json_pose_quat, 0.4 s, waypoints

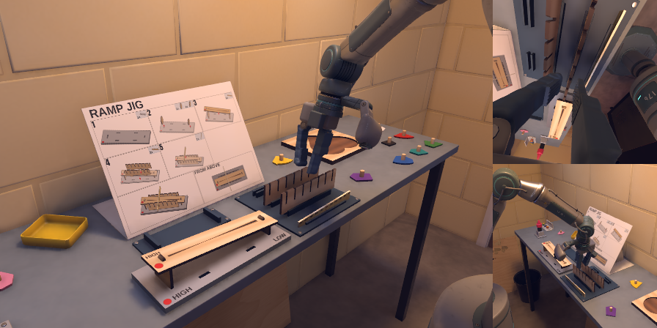R 520 -170 109, 6 28 -96, -99 15 -2, 23. Camera 117 582 505, 57 -71 -42, -78 -63 1
{"arm": {"position": [0.520, -0.170, 0.109], "rotation": [0.115, -0.646, 0.750, 0.086], "gripper": 0.023}}

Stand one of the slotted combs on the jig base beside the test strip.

{"arm": {"position": [0.518, -0.197, 0.093], "rotation": [0.117, -0.644, 0.749, 0.099]}}
